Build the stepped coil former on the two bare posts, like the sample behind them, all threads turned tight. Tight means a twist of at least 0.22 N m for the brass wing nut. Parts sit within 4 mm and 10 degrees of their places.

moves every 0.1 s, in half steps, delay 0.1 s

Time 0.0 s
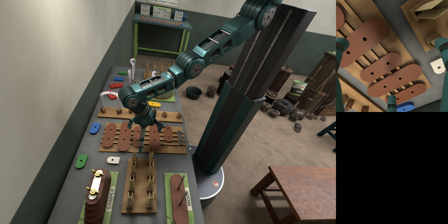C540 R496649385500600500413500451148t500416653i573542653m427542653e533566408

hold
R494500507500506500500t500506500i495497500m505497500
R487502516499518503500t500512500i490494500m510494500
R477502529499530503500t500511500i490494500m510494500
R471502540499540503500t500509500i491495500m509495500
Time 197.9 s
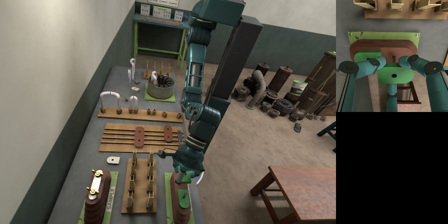C540 R536637332498600500543501591038t500479652i519511653m465520652e546611406

hold
hold
hold
R500508500
R500518500
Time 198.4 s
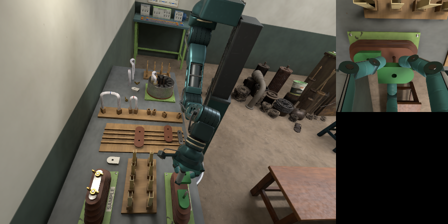C540 R536637332498600500542501591038t500479652i519511653m465520652e546611406

R500522500
R500518500
R500514500
R500510500
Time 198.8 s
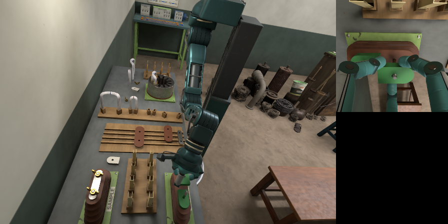C540 R536641332498600500542501591038t500479652i519511653m465520652e546612407

R500506500
hold
hold
hold
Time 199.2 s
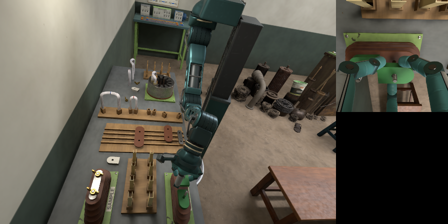C540 R536643332498600500542501591038t500479652i519511653m465520652e546613408

hold
hold
hold
R500498500
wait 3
R501516502
R499532503497500499500
R499538503
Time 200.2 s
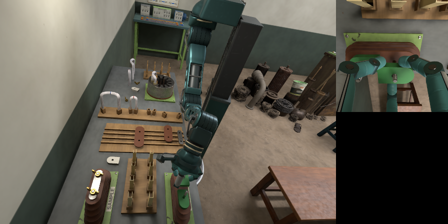C540 R536645332498600500542501591038t500479652i519511653m465520652e546614409

R499534503
R501522502
hold
hold
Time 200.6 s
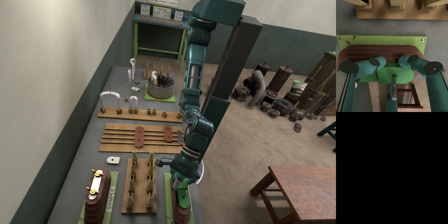C540 R536651332499600499543502591038t500479652i519511653m465520652e546616411

hold
R500500500t500494499i504502499m494504500
Rt500493500m493504500
Rt500493500m493504500
Rt500490501i505503500m497502500
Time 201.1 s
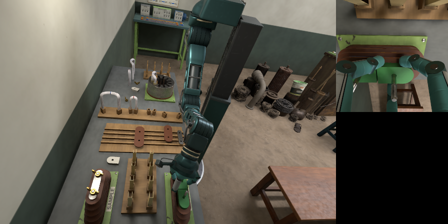C540 R536651332499600499542502591048t500474652i521512652m460523652e546616411

Rt500490501i506503500m500500501
Rt500489501i506503501m501499500
Rt500490501
Rt500490500
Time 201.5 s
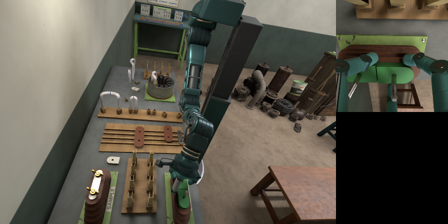C540 R536651332499600499542502591061t500461653i527516652m459524652e546616411

Rt500491500
Rt500491499
Rt500492499
hold
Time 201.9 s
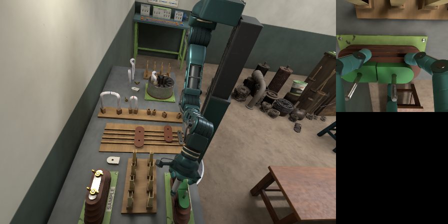C540 R536651332499600499542502591070t500450653i528516653m460523652e546616411

R500494500
R500472500
R499444503
R491420510500504500500
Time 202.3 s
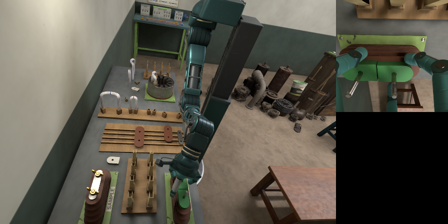C540 R536647332499600499542502591072t500446652i528516653m460523652e546614409

R477410524500508500500
R454436553502514499500
R432472578502522499500
R420496592501526497500
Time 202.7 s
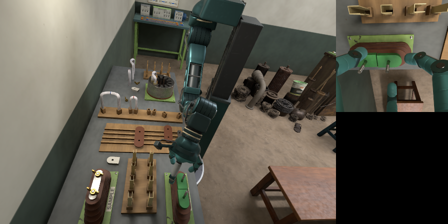C540 R529632340499600499549502587072t500446652i528516653m460523652e542615410

R421504589504524499500
R436506573504518499500
R457504549502512499500
R480502525
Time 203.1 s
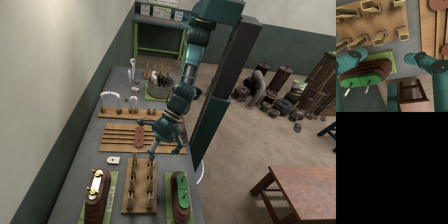C540 R514632357500600499562500578072t500446652i528516653m460523652e535621417

R494502507
hold
hold
B499500500
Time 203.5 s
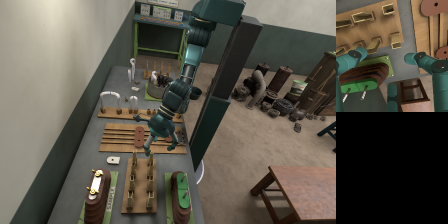C540 R512632358500600500563500577072t500446652i528516653m460523652e535621418

B492500499
B479500496
B465500492
R510498498 B452501488
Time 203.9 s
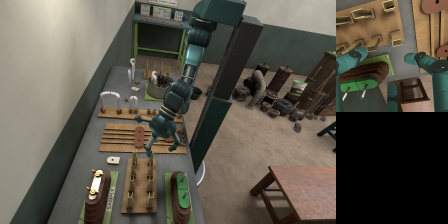C540 R516632357501600500563500577072t500446652i528516653m460523652e542621416

R510498498501500502500 B444501487
B441501488
B442501489
B447501490
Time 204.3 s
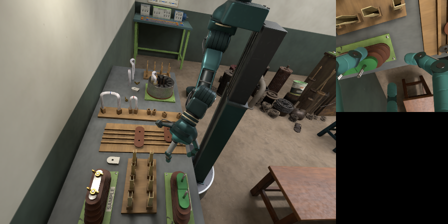C540 R538632352500600500566500575072t500446652i528516653m460523652e564621410

B455501492
B468501495
B483500498
hold
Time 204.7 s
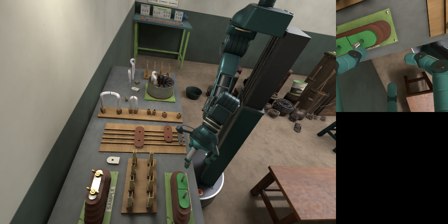C540 R552632348499600500568500573072t500446652i528516653m460523652e578621406

hold
hold
hold
hold
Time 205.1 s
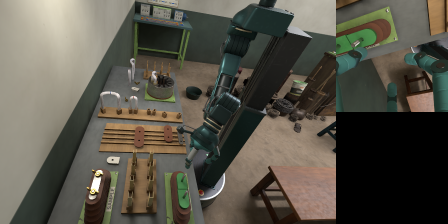C540 R551632349500600500568500573072t500446652i528516653m460523652e577621407

hold
hold
hold
hold
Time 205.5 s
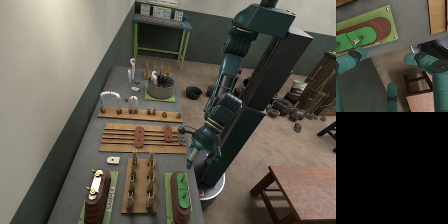C540 R552632349500600500568500574072t500446652i528516653m460523652e577621406

hold
R485504517500504500500
R463510536500508500500
R438516557500516500500
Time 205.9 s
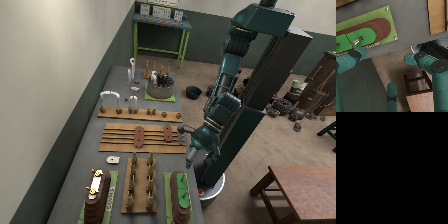C540 R549633351500600500569500572072t500446652i528516653m460523652e576622409

R426518568500522500500
R422520574500528500500
R422520574500530500500
R422520574500534500500
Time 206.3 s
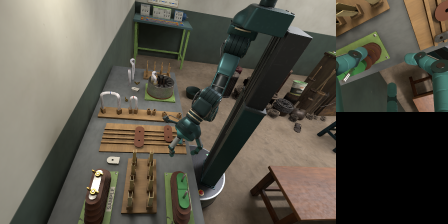C540 R534637365500600499581500559072t500446652i528516653m460523652e569626418

R424520573502534499500
R421520572503534501500
R421522572501534502500
R422526574501534502500
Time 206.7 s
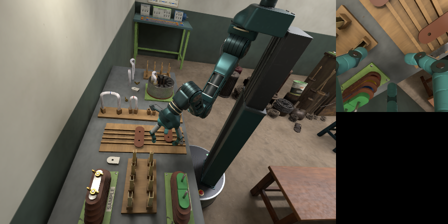C540 R516641381500600500593500537072t500446652i528516653m460523652e564628425

R423528571501532502500
R427538570500528500500
R433546563500524500500
R453548544501518502500
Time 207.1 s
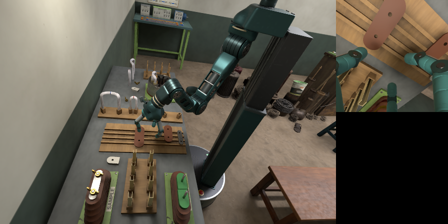C540 R500648396501600500599499515072t500446652i528516653m460523652e559629433

R475540525501510502500
R491524510
hold
hold
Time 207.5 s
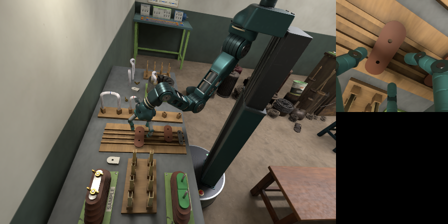C540 R495655401500600500600500509072t500446652i528516653m460523652e560630435

hold
Rm505497501
hold
Rm505497500
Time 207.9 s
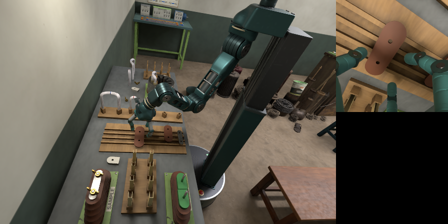C540 R495655401500600500600500509070t500446652i528516653m463521653e560630435

Rm506496500
Rm506496500
Rm506497500
hold
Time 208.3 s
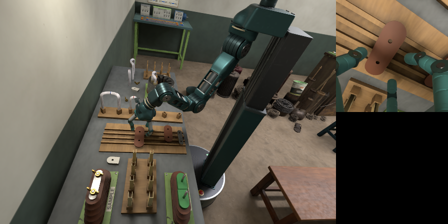C540 R495655401500600500600500509065t500446652i528516653m470518653e560630435

hold
hold
R499528498
R499554498
R499554498
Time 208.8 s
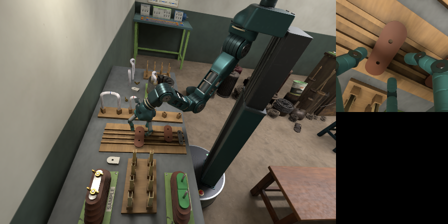C540 R495659401500600500600500509063t500446652i528516653m471517653e561631436

R500536500
R500524500
R500518500
R500510500
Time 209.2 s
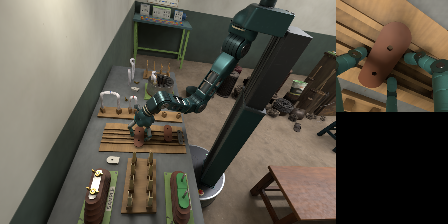C540 R495667400500600500600500509063t500446652i528516653m471517653e563632438

hold
hold
Rt500509500
hold
Rt500508500
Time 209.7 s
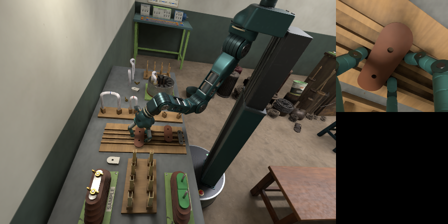C540 R495668400500600500600500509061t500450652i528516653m471517653e563633438

Rt500507500
Rt500508500
Ri500500499
Rm502499499
Rt500506499
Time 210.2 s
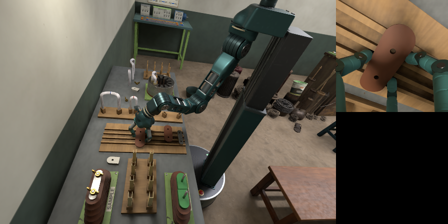C540 R495668400500600500600500509058t500455653i529517653m471517653e563633438

Ri499499499m503498499
Ri498499500
hold
hold
R500474500
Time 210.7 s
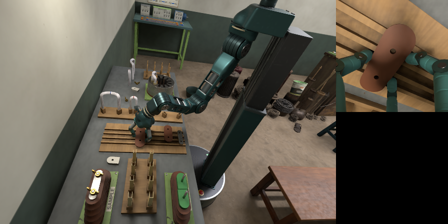C540 R495668400500600500600500509058t500455653i529517652m471517652e563633438

R501446497
R507418484
R519404471
R530406451
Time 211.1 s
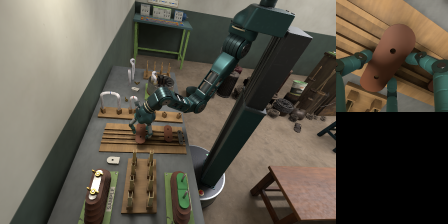C540 R496655398500600500600500509058t500455653i529517653m471517652e559629433

R543418434
R551438422502502499500
R556454413
R558468408500500500500
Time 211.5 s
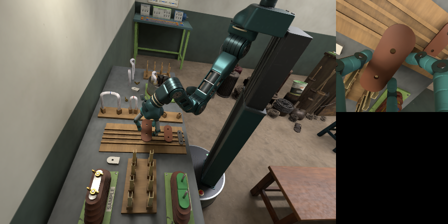C540 R506639384500600500600500508058t500455653i529517653m471517652e559623420

R560476407498500501500
R562480407
R561480405
R561482405
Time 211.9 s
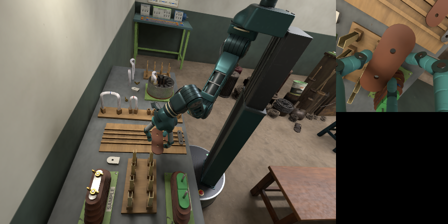C540 R519634364499600500600501508058t500455653i529517653m471517652e564617407

R562482407
R562484407498502501500
R562488407
R561498405
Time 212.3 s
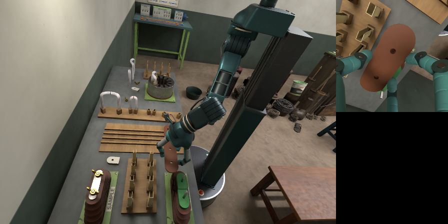C540 R532630344499600500600501507058t500455653i529517653m471517652e571608395

R557508411
R541522436
R524530463
R509522486
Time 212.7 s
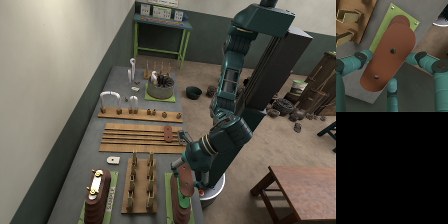C540 R543633327499600500600501507058t500455653i529517653m471517652e576600388

R501506497498500501500
hold
hold
R500504500
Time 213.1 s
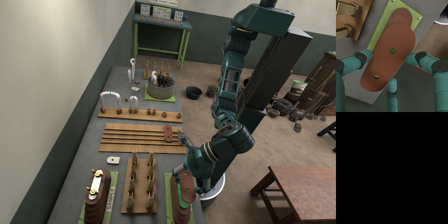C540 R544635326498600499600502507058t500455653i529517653m471517652e577600388

R498510501
R499512503
R499512503
R500510500
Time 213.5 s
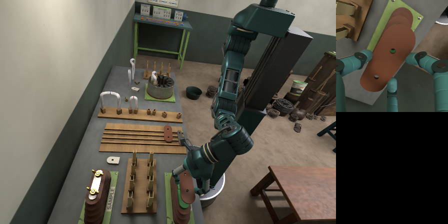C540 R543637326499600499600501507058t500455653i529517653m471517652e577601389

R500508500
hold
hold
hold
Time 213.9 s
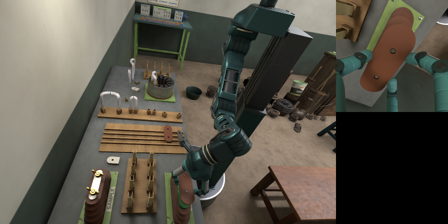C540 R543639326499600499600502507058t500455653i529517653m471517652e577602389

R501510502
R501520502
R500522500
R499518498
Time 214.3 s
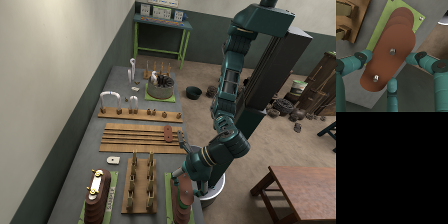C540 R543642326499600499600501507058t500455653i529517653m471517652e577603390

R500514500
R501510502
hold
R500502500
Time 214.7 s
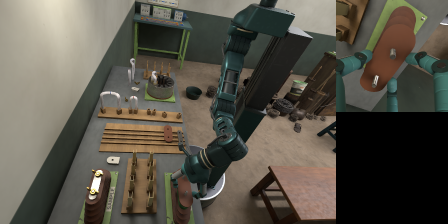C540 R543644326499600499600501507058t500455653i529517653m471517652e577603390

hold
hold
R500506500
R500516500
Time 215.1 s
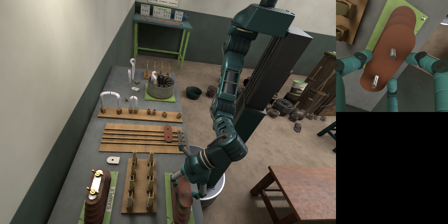C540 R543645326499600499600502507058t500455653i529517653m471517652e577603390

R501522502
R501520502
hold
R500502500
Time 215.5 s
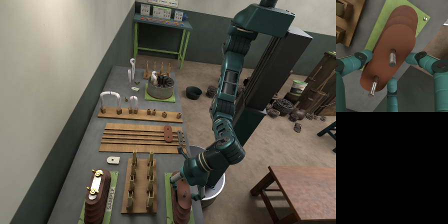C540 R544649326499600499600501507058t500455653i529517653m471517652e577605391

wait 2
Rt500491500i504502500m496502500
Rt500490501
Rt500490500
R500500500t500496499i502501500m497502500
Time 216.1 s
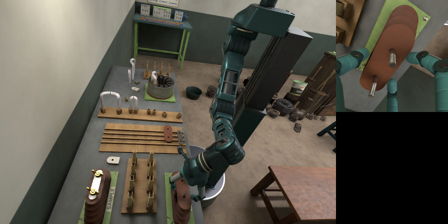C540 R543649326499600499600502507069t500446654i532519653m468518652e577605391

Rt500501499m499501500
Rt500503499
Rt500503500
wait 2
R500480500t500503500i502501500m498501500
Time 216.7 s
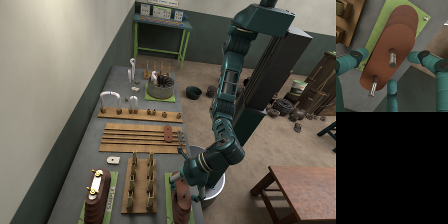C540 R543649326498600499600502507069t500448653i533519653m467519652e577604391

R500460500t500508500
R500444500t500501500i500500499m499500500
R497438508t500503500i495497499m505497499
R474442538501504502500t500503500i501500500m499500500
